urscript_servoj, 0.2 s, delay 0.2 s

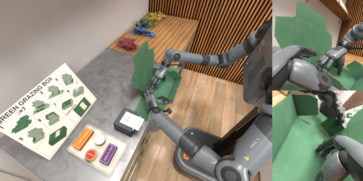R joints 18 19 -25 96 50 -74 -44, 535 -68 817, 4 1 -100, 26 96 2, 90, tips 17 -9 123, 28 98 125, 6 98 124, -17 99 121. L joints 7 47 -27 98 129 -39 -39, 489 95 872, -13 -86 -50, -84 36 -40, 96, tips 61 29 107, 30 -117 118, 6 -130 118, -20 -130 110. Torso joints 694. Base. Camera 356 658 1555, 30 -59 -75, -89 -45 -1
servoj([0.3124, 0.3247, -0.4289, 1.6742, 0.8755, -1.2943, -0.7765]) # right
rq_move(15) # right
set_thumb([0.017, -0.009, 0.123]) # right
set_index([0.028, 0.098, 0.125]) # right
set_middle([0.006, 0.098, 0.124]) # right
set_ring([-0.017, 0.099, 0.121]) # right
servoj([0.1257, 0.8200, -0.4626, 1.7111, 2.2598, -0.6865, -0.6736]) # left
rq_move(0) # left
set_thumb([0.061, 0.029, 0.107]) # left
set_index([0.030, -0.117, 0.118]) # left
set_middle([0.006, -0.130, 0.118]) # left
set_ring([-0.020, -0.130, 0.110]) # left
set_torso([0.694])
set_base([0.000, 0.000, 0.0000])

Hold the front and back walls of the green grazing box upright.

servoj([0.3155, 0.3207, -0.4337, 1.6327, 0.8818, -1.2818, -0.7962]) # right
rq_move(24) # right
set_thumb([0.017, -0.005, 0.124]) # right
set_index([0.028, 0.097, 0.125]) # right
set_middle([0.006, 0.099, 0.125]) # right
set_ring([-0.018, 0.099, 0.121]) # right
servoj([-0.0083, 0.6861, -0.3796, 1.6742, 2.2889, -0.7332, -0.9105]) # left
set_thumb([0.060, 0.031, 0.106]) # left
set_ring([-0.021, -0.136, 0.105]) # left
set_torso([0.692])
set_base([0.000, 0.000, -0.0007])
